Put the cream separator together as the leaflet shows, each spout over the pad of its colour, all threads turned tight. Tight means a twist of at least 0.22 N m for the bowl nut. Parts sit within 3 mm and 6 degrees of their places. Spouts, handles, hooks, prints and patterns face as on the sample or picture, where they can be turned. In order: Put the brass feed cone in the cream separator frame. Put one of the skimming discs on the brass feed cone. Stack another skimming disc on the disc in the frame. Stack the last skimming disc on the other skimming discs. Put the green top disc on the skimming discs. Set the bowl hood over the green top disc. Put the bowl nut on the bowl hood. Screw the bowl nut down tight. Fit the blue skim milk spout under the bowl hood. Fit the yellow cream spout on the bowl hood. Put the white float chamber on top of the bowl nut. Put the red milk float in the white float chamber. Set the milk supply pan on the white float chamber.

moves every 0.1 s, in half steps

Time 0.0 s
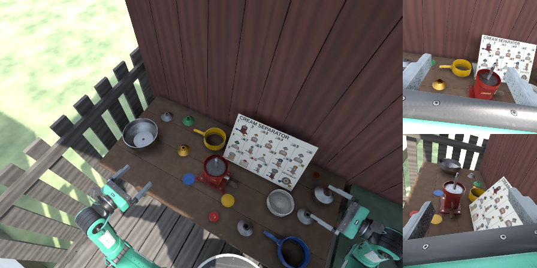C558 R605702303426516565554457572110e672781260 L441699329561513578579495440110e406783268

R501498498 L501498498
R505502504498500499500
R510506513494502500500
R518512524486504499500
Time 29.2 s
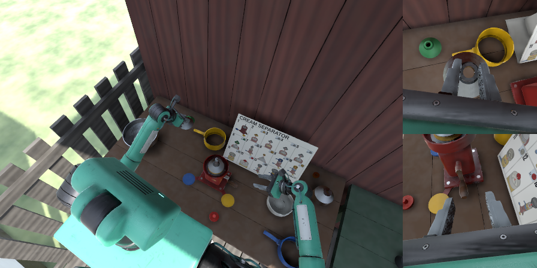C558 R568765344431557545555501584046e591728229 L482738421550577540562501422025e400752348

R565520461500538500500 L551440426500508500500e483466558
R567520462502538501500 L554442424500508500500e486458568
R567518462500536500500 L554448423498508499500e493452572
R568518460500536500503 L556452419498510499500e503448574
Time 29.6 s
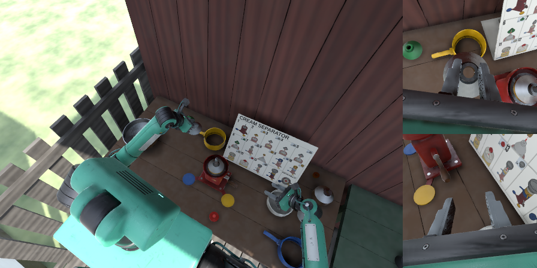C558 R583769336446557562576501565046e590724213 L494726404552577537558501418025e397743362

R568518460500536500500 L559458418498510499500e518452568
R568520460500538500500 L559466416498510499500e534458556
R570518459501538498500 L561478412501510498500e538456552
R568518458501536498500 L561492410500512500500e544464541
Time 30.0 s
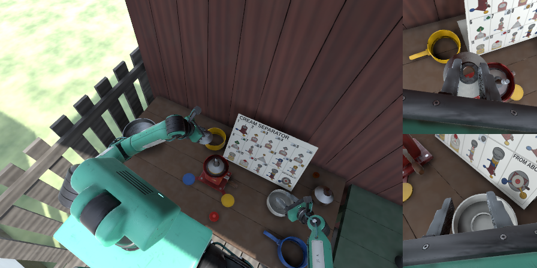C558 R598774327466557575591501541049e587720201 L507719385555577534552501414025e403733374

R568518458498536499500 L559510416498510499500e544472530
R568520458498538499500 L554524424498510499500e544492509
R566518458500538500500 L537538444498510499500e526512489
R567516456500536500500 L524546462500508500500
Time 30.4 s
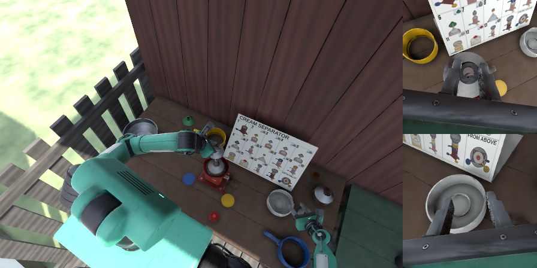C558 R614778318488558581599501514049e585717193 L518724369557577529545500411025e412731377

R566516458501536498500 L510540480
R563516461501534498500 L501526492501504498500
R552514467500528500500 L498512499
R539510472498522499500
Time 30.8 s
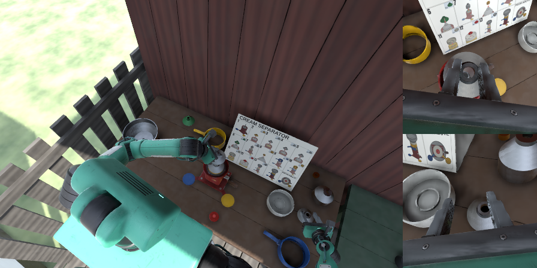C558 R627782309508557582600500490049e584715188 L520730366558576528542500409025e410734374

R526506482498516499500
R513502490500508500500
R504500495500504500500 L496498499
R499498497
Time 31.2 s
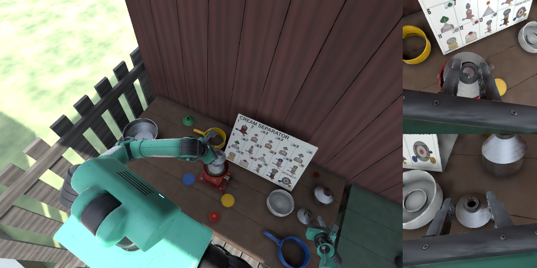C558 R631783307514558581598500483049e584713188 L520730366558577528542500409025e410734374

hold
hold
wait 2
L496500500
R496496500
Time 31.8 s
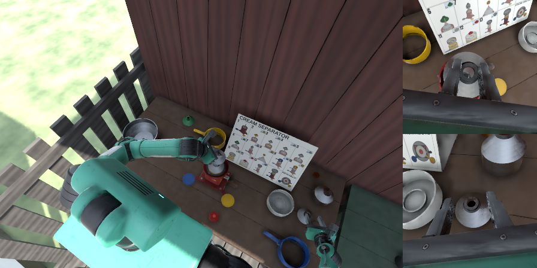C558 R632783307514558580598500482049e585713188 L520730366558577528542500409025e410734374

L496498500
hold
hold
hold
L496512499
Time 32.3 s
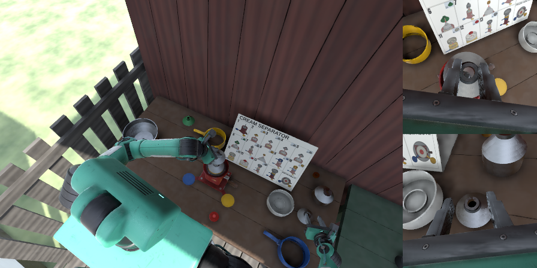C558 R631783307514558580598500482049e585713188 L520730367558577528542500409025e410734374

L496528499
R496496500 L496540499
L496544499
L496548499
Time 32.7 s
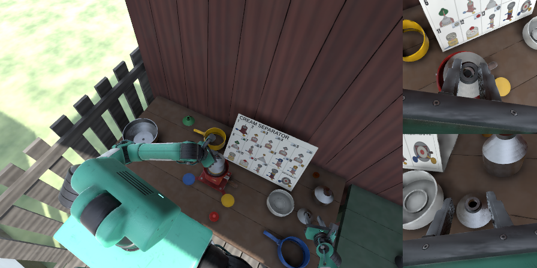C558 R631783307514558580598500482049e585712188 L520739366558577527542500409025e406736371

R498500499501500498496 L496548499
R499516508 L496548499
R500532517500500500496 L498544499
R498538521500498500500 L498536499
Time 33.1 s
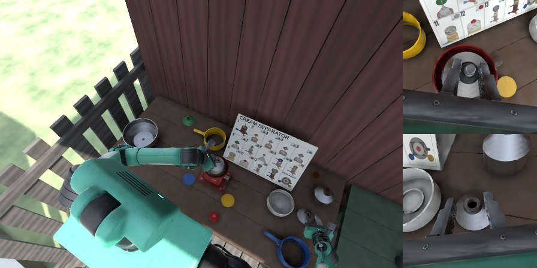C558 R631788309514558580598500482041e584717190 L520750366558577528542500409025e401739368

R498536521 L498526499
R498530516 L496520499
R499522513 L496514499
R500510506
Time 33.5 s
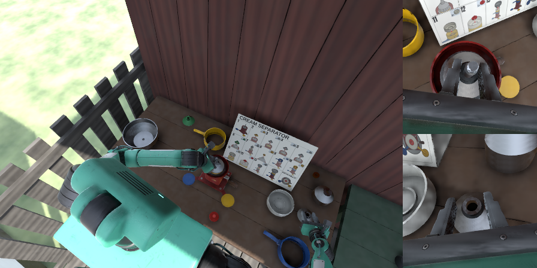C558 R632794313514557581599500483041e581724196 L520754366558576528542500409025e400740366

hold
hold
R498496499500500500460 L498500499500500500518
hold
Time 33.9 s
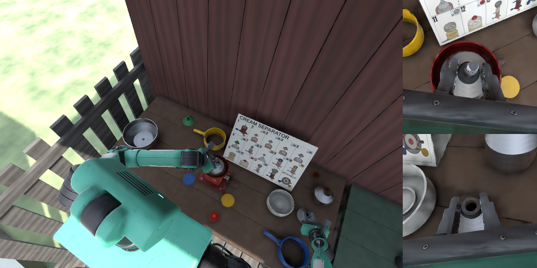C558 R632794313514558581599500483027e581725196 L520755366558576528542500409042e400740366

hold
hold
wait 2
R496482499 L483490493
R493464501 L471480486
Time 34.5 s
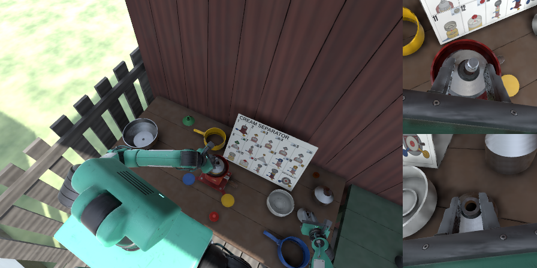C558 R632792313514557581598500483027e581724195 L518753365558576528542500409043e399740366

R477442508501496498500 L465476486
R462426515501492498500 L463478490
R450416523500492500500e537436487 L463488511501500498500
R439414529500492500500e527452491 L464502537501502496500
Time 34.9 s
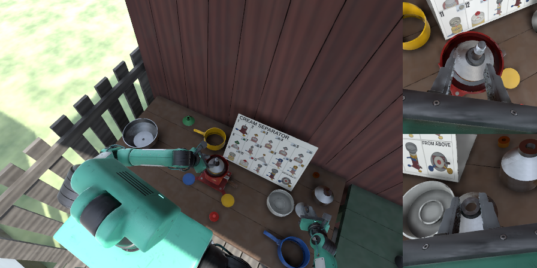C558 R625779316511557581599499487027e589711192 L511750365559576528542500409043e392738367

R431414533500490500500 L461516566501502496500
R429416532500490500500 L460526585502502494503
R431416533500490500500 L460530596503502493500
R431416533502490501500 L460532596503502493500
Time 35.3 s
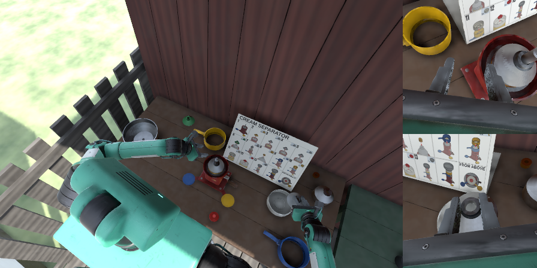C558 R610761323505558582600499495027e590707190 L503755382562573528541500409046e377732369

R429416532502490501500 L462532597503502493500
R429418532500488500500 L461532598503502493500e455458515
R431416533500488500500 L461532598503502493500
R431416533500488500500 L462532597503502493500
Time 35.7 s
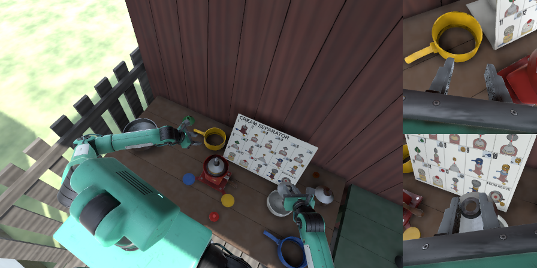C558 R595743331498558582600500503027e592708193 L496763404566569528539500408046e367723372

R429416532502490501500 L462532597503502493500
R430416530502490501500 L462530597503504493503
R430418530500488500500 L462530595502504494500
R427416531500488500500 L462530597504502495500
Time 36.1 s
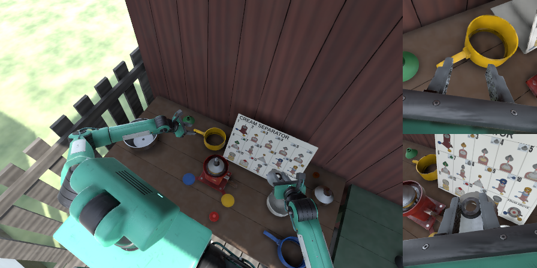C558 R580725338492557581599500511027e595712203 L488770426571565527537499407049e364716375

R427418533502490501500 L462532595503502493500
R427420533502490501500 L460532594503502493500
R424422534500490500500 L462530597503502493500
R421426535500490500500 L464530591502502494500
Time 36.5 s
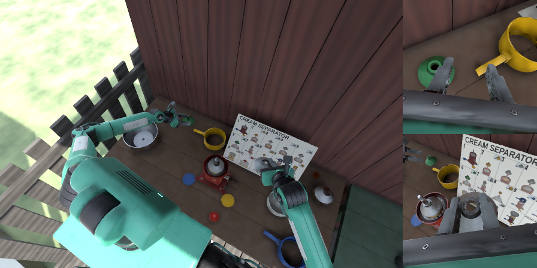C558 R562706347485557581598500519027e598717223 L479779450575561528535499406049e368714379

R417430536500490500500 L470526576502502494500
R414436537500488500500 L476520559504502495500
R409446539502486501500 L484512541
R405460540502486501500 L491506522501500498500
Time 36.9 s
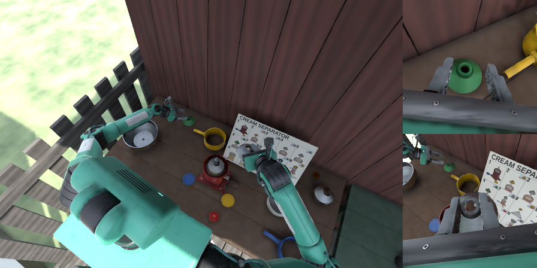C558 R545695355479557579597500526027e598719251 L474783462577558528534500406049e376720379

R405480540500486500500 L494500509
R412500538500484500500
R423528532500484500500
R436554526502484501500
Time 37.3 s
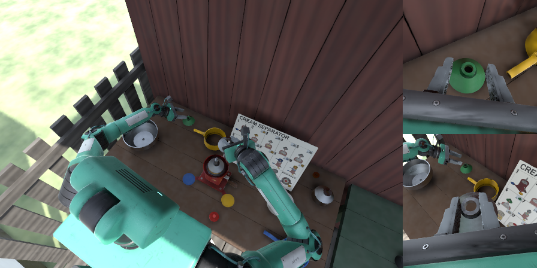C558 R526695363470558576593499537027e591722270 L474784463577558528534499406049e376721379

R451580519502486501500
R465596512500488500500
R478602506500490500500
R486598503500490500500
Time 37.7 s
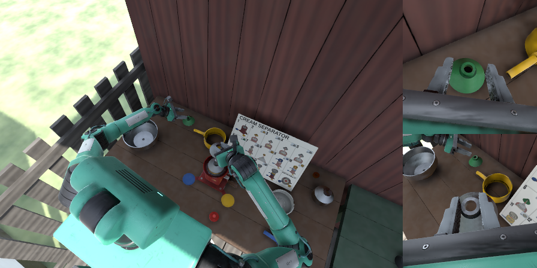C558 R517718367462557573589500547027e585732264 L474783463577558528534499406049e376720379

R492584499500492500500
R497566497500494500500
R499542497
R501522498
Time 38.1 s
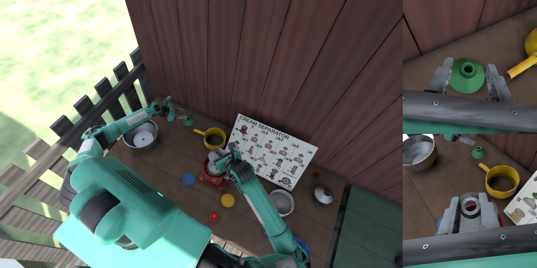C558 R516731367459557571587500550027e582736257 L474783463577558528534499406049e376721379

R501508498 L501498498
hold
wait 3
R501498496 L501496496
R504498495 L504496495
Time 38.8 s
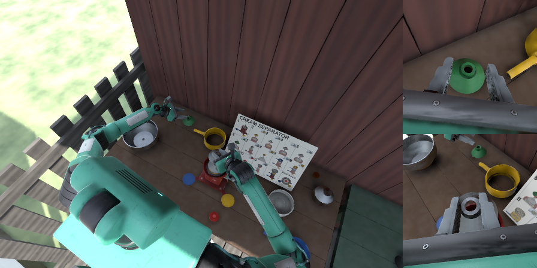C558 R516731367460557571587500550027e582736256 L474783463577558528534499406049e377721379

hold
hold
hold
R498514495
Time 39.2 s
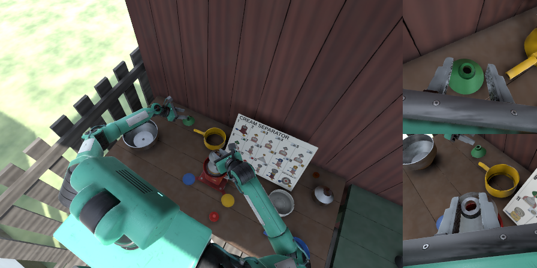C558 R517731367459557571587500550027e583736256 L474783463577558528534499406049e377721379

R496532494
R496544494
R499548497 L501500496500500500496
R501550498 L509514499
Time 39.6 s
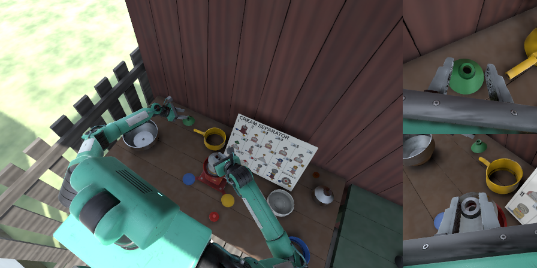C558 R516740367459557571587500550027e580738251 L474784463577558528534499406045e377721379

R501550498 L516530502502500501496
R500542496 L520536504
R501532498 L518536503
R501522498 L514528501
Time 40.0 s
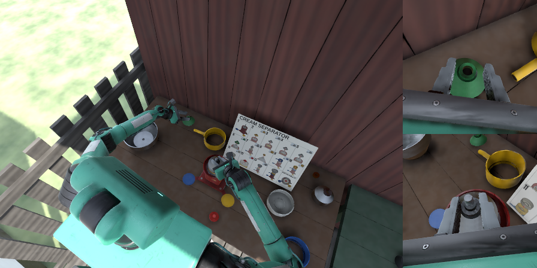C558 R516750367459557571587500550027e578740248 L478791464577558528534500406041e385725378

R499516497 L512520503
R499508497 L506510500
hold
hold
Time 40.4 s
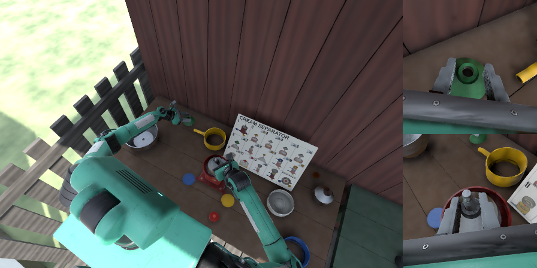C558 R516752367459557571587500550027e578741247 L480795465577558528534500406041e388727378

R501500498500500500516 L499498497500502500460
hold
hold
L501496498
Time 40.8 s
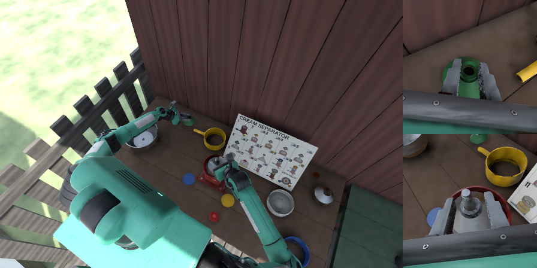C558 R516753367459557571587500550043e578741247 L480795464577558527533500406025e389727378

hold
hold
R506490485 L501482498
R515482474 L502466494
R520476465 L507446481
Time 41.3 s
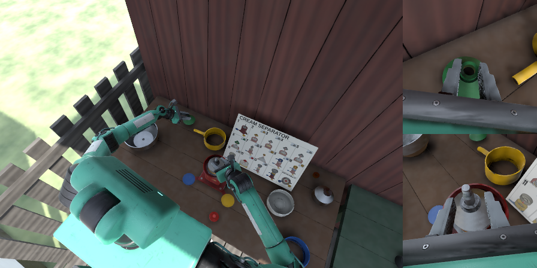C558 R518750363460557571587500550043e579740245 L480790464577558527534500406025e386725379

R527476464 L514430465503504499500
R546484466500508500500 L521420448501506498500
R568496471500516500503 L525418437500506500500
R588508475500520500500e527470442 L527420431500506500500
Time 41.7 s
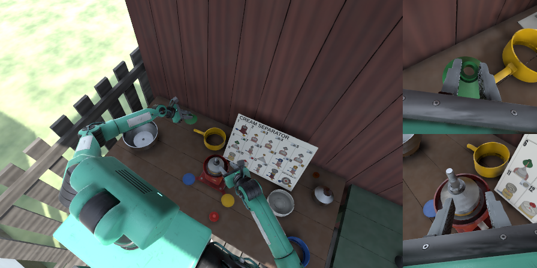C558 R530748357465557574590500543046e584735235 L485773452578557525530501405025e374716381

R602514476502520501500 L528420429500508500500
R610518479502522501500 L530422430500508500500
R610518479500524500504 L530422430498508499500
R608518478500524500500 L529422428498506499500
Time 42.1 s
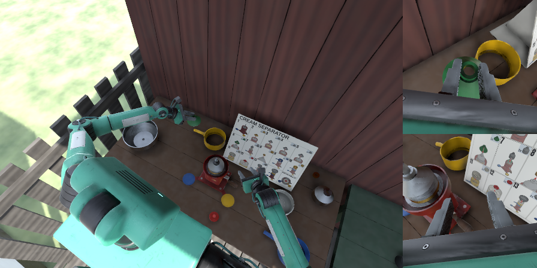C558 R553752352478557579596500527050e590728222 L491757437579557521525500403025e367707383

R608518478500524500500 L528420429500506500500
R610518479500524500500e512472464 L528422429500508500500
R608518478500524500504e511474468 L530420430500508500500
R608518478501526498500e505480472 L527422431500506500500
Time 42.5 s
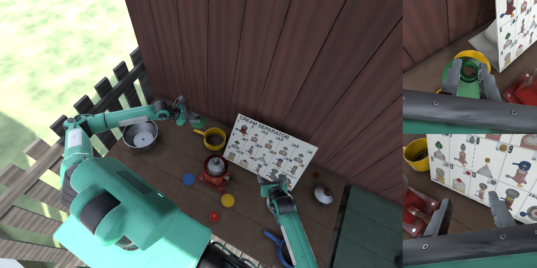C558 R577756348492557582600500509054e592721212 L497740422580558517521501402025e364702384

R608520478501526498500 L528424429498506499500
R606518478500524500500 L529426428499506497500
R606518478500524500504 L530428426501506498500
R608516478500524500500 L530430424500506500500
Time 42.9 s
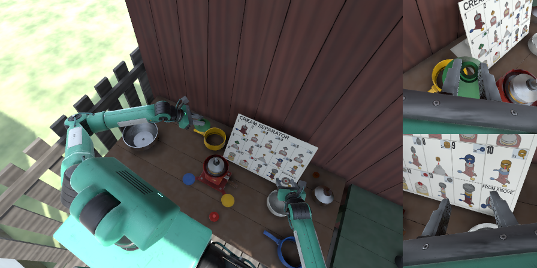C558 R601761343507557582600500491058e593718207 L503724406581557514517501401025e366701386

R606518478500524500500 L531432422500506500500
R606518478500526500500e500498500 L533440416500508500500
R606518478500526500504 L535448413500508500500
R607516476498524499500 L536462409500508500500e553508519
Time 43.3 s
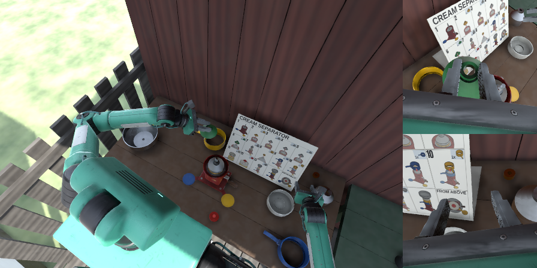C558 R625765339522557579596500473062e593717206 L511711388581557510511501401025e374701389

R604518477498524499500 L537478407500510500500
R604516477501524498500 L534502415500510500500
R599516477501524498503 L528526425498508499500
R583514481500520500500 L520550439499508497500
